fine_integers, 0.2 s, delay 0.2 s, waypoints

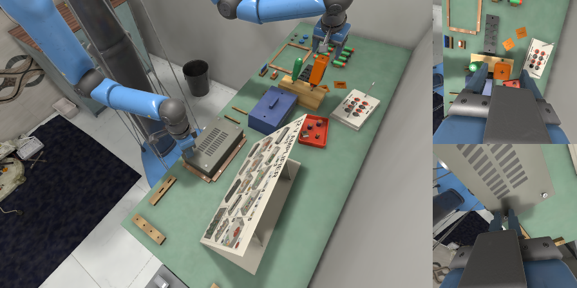R 395 -154 87, -1 0 -100, 91 -41 -1, 18. L 634 382 256, 1 37 -93, 100 -2 0, 71. Base. Camera 785 -396 780, -39 39 -83, 80 59 -9
39501,-15438,8707,-26311,-17062,48,1757,63397,38168,25575,-20348,-19980,-3894,7087,0,0,0

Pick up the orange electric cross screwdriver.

38758,-13164,11725,-26066,-16158,-2128,4457,63016,38565,20686,-20344,-19985,-3883,6687,14,-12,0
